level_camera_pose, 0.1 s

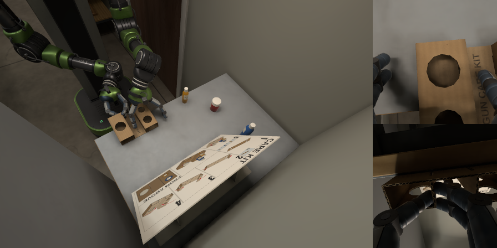R -216 659 390, 56 6 -82, 83 -3 56, 0, tips 0 -8 144, 12 5 146, -12 5 145. L -99 664 374, 29 83 -47, -91 8 -42, 115, tips 0 66 145, 12 -66 147, -12 -66 147. Base. Camera 687, 8 88 48, 100 -9 0
R446665347556506418583497556000t500500500i500500500m500500500 L475666344529583453409508458115t500500500i500500500m500500500 B500500500

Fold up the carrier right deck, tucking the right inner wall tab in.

R446665348556507418583495556000t500515493i500488494m500489495 L475668344531584454410510459111t500496501m500500501
